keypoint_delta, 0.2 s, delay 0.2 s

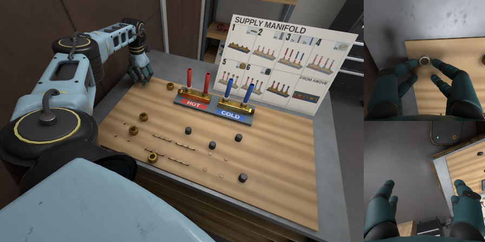R 504 200 -12, 0 100 0, -72 0 69, 112, tips 19 -66 131, 19 66 131, -19 66 131, -19 -66 131. L -185 528 636, -4 100 -8, 91 0 -42, 27, tips 18 22 131, 19 -21 131, -19 -22 131, -19 22 131. Base. Head 44 53. Camera 560, 0 80 60, 100 0 0

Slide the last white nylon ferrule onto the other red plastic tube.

R500500500t500500500i500500500m500500500r500500500 L500504500500501500500501500t500501500i500500500m500500500r500500500 B500500500
